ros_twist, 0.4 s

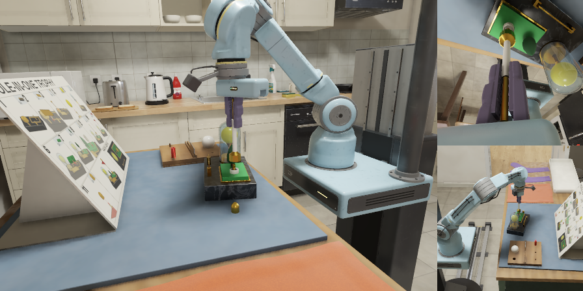R 485 217 171, 0 0 -100, 49 -87 0, 8. Base. Camera 669 757 279, -26 -93 -27, -96 28 -4

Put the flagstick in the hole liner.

twist: {linear: {x: 0.001, y: -0.002, z: -0.004}, angular: {x: 0.00, y: 0.00, z: 0.00}}
gripper: {position: 0.000}
cmd_vel: {linear: {x: 0.000, y: 0.000}, angular: {z: 0.000}}
